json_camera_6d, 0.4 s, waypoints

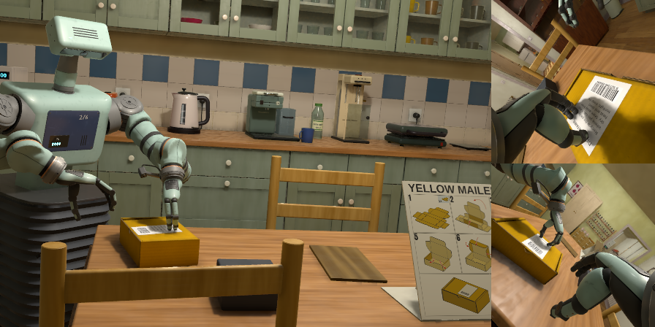R -344 108 1339, 26 94 22, 93 -30 20, 64, tips 13 1 105, 18 78 106, 3 78 105. L -193 156 1511, 2 99 14, -21 -13 97, 31, tips 12 -18 104, 18 -61 105, 3 -62 105. Base. Camera 460, 8 -99 -14
{"right": {"position": [-0.344, 0.108, 1.339], "rotation": [-0.252, -0.158, 0.955, 0.933, -0.303, 0.196], "gripper": 0.064, "thumb": [0.013, 0.001, 0.105], "index": [0.018, 0.078, 0.106], "middle": [0.003, 0.078, 0.105]}, "left": {"position": [-0.193, 0.156, 1.511], "rotation": [-0.977, 0.048, -0.205, -0.210, -0.130, 0.969], "gripper": 0.031, "thumb": [0.012, -0.018, 0.104], "index": [0.018, -0.061, 0.105], "middle": [0.003, -0.062, 0.105]}, "base": [0.000, 0.000, 0.000]}

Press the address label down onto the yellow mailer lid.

{"right": {"position": [-0.343, 0.109, 1.338], "rotation": [-0.252, -0.159, 0.954, 0.933, -0.302, 0.196], "gripper": 0.064, "thumb": [0.013, 0.001, 0.105], "index": [0.018, 0.078, 0.106], "middle": [0.003, 0.078, 0.105]}, "left": {"position": [-0.203, 0.140, 1.503], "rotation": [-0.978, 0.048, -0.204, -0.208, -0.129, 0.970], "gripper": 0.033, "thumb": [0.013, -0.017, 0.105], "index": [0.018, -0.062, 0.105], "middle": [0.003, -0.062, 0.105]}, "base": [0.000, 0.000, 0.000]}
